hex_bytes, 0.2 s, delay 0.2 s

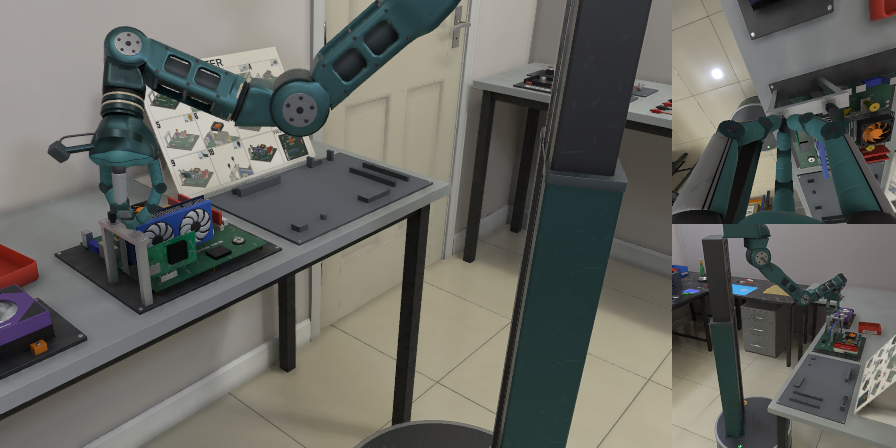R -302 431 917, 0 100 0, -3 0 100, 9, tips 0 -13 152, 11 6 152, -11 6 152. Base. Camera 579, 1 43 90, 100 -2 0

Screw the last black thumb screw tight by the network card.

7FD7FB830800800800FFF800800800800800800800800800800800800
